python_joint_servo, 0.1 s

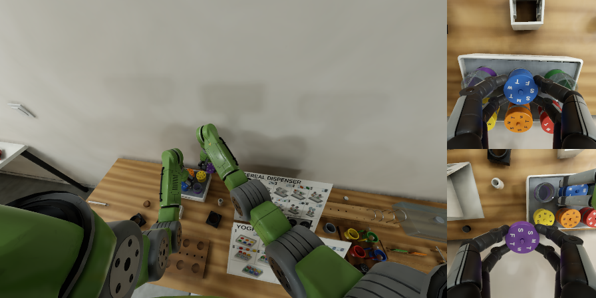R joints -38 34 29 33 139 120 90, 530 149 196, 0 0 -100, 6 100 0, 39, tips 18 -26 145, 18 29 146, -18 29 146, -18 -26 146. L joints 15 10 -1 96 131 133 24, 461 301 94, 0 0 -100, 3 100 0, 39, tips 19 26 146, 18 -29 146, -18 -29 146, -18 26 145. Torso joints 819. Base. Camera 105 12 882, 63 10 -77, 16 -99 0
right.servo_j([-0.655, 0.601, 0.513, 0.583, 2.430, 2.096, 1.567])
right.gripper.move(0.039)
right.move_thumb(0.018, -0.026, 0.145)
right.move_index(0.018, 0.029, 0.146)
right.move_middle(-0.018, 0.029, 0.146)
right.move_ring(-0.018, -0.026, 0.146)
left.servo_j([0.265, 0.173, -0.016, 1.682, 2.287, 2.323, 0.416])
left.gripper.move(0.039)
left.move_thumb(0.019, 0.026, 0.146)
left.move_index(0.018, -0.029, 0.146)
left.move_middle(-0.018, -0.029, 0.146)
left.move_ring(-0.018, 0.026, 0.145)
torso.move(0.819)
base.move(0.000, 0.000, 0.000)

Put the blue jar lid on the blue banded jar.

right.servo_j([-0.655, 0.602, 0.516, 0.582, 2.428, 2.099, 1.565])
right.gripper.move(0.024)
right.move_thumb(0.017, 0.004, 0.132)
right.move_index(0.023, -0.013, 0.126)
right.move_middle(-0.014, -0.015, 0.123)
right.move_ring(-0.013, 0.014, 0.127)
left.servo_j([0.266, 0.169, -0.011, 1.685, 2.275, 2.340, 0.403])
left.gripper.move(0.024)
left.move_thumb(0.018, -0.004, 0.133)
left.move_index(0.020, 0.014, 0.126)
left.move_middle(-0.016, 0.014, 0.126)
left.move_ring(-0.016, -0.015, 0.125)
torso.move(0.818)
